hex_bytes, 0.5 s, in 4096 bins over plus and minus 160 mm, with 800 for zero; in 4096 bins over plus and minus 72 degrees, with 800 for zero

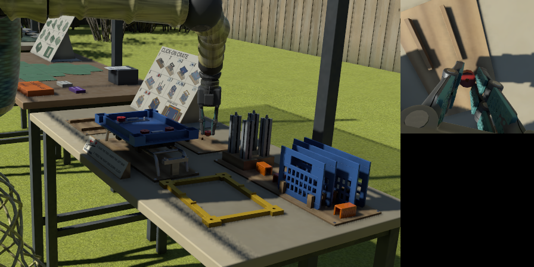R 54 506 1862, 2 100 0, 100 -2 -4, 23. Base. Camera 562, 1 27 96, 100 -5 0

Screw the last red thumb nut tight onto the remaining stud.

72562B6438067FB5E1E10800800800
